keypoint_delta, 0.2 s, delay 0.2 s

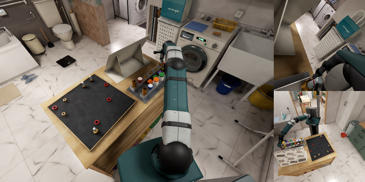R 213 677 873, 0 100 0, 13 0 99, 1, tips 8 35 124, 21 56 125, 7 45 69. Base. Head -18 52. Camera 778, 0 79 62, 100 0 0

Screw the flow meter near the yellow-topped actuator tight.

R501500500500500504499500495t509498500i495503500m500500500 B500500500
